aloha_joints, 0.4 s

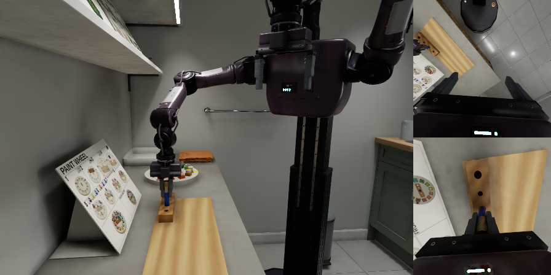R joints 74 55 -103 82 -62 -5 75, 483 -348 86, 1 1 -100, -67 75 0, 19. L joints 141 16 -122 90 -76 48 157, 491 82 486, 0 0 -100, 0 100 0, 110. Torso joints 857. Base. Camera 1091 334 470, -77 -62 -18, -63 78 1
[2.453, 0.275, -2.124, 1.576, -1.329, 0.833, 2.732, 1.00, 1.298, 0.968, -1.801, 1.436, -1.085, -0.092, 1.305, 0.17, 0.857, 0.000, 0.000, 0.000]

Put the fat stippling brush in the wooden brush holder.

[2.453, 0.277, -2.123, 1.578, -1.330, 0.833, 2.733, 1.00, 1.323, 0.991, -1.789, 1.473, -1.120, -0.093, 1.317, 0.00, 0.857, 0.000, 0.000, 0.000]
